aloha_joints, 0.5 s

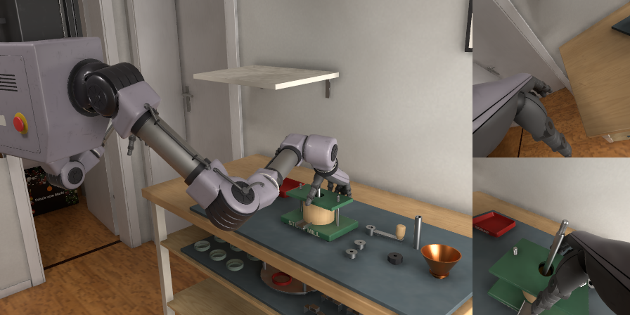R joints 7 45 97 51 -61 24, 533 -469 109, 8 33 -94, 97 -22 0, 96, tips 15 -12 123, 26 105 125, 5 106 125, -16 106 122, -40 102 103. L joints 21 2 108 2 -92 1, 556 281 150, 0 0 -100, -100 0 0, 96, tips 15 12 123, 26 -105 124, 5 -106 125, -16 -106 122, -40 -102 103. Torso joints 524. Base. Camera -636 -1012 641, 77 55 -30, 57 -82 -5
[0.363, 0.039, 1.883, 0.037, -1.600, 0.012, 1.00, 0.015, 0.012, 0.123, 0.026, -0.105, 0.124, 0.005, -0.106, 0.125, -0.016, -0.106, 0.122, -0.040, -0.102, 0.103, 0.124, 0.789, 1.689, 0.891, -1.062, 0.416, 1.00, 0.015, -0.012, 0.123, 0.026, 0.105, 0.125, 0.005, 0.106, 0.125, -0.016, 0.106, 0.122, -0.040, 0.102, 0.103, 0.524, 0.000, 0.000, 0.000]

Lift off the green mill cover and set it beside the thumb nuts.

[0.363, 0.039, 1.883, 0.038, -1.600, 0.012, 1.00, 0.015, 0.012, 0.123, 0.026, -0.105, 0.124, 0.005, -0.106, 0.125, -0.016, -0.106, 0.122, -0.040, -0.102, 0.103, 0.123, 0.790, 1.690, 0.891, -1.062, 0.416, 0.94, 0.015, -0.005, 0.125, 0.025, 0.100, 0.125, 0.005, 0.099, 0.126, -0.015, 0.094, 0.122, -0.040, 0.101, 0.103, 0.524, 0.000, 0.000, -0.001]
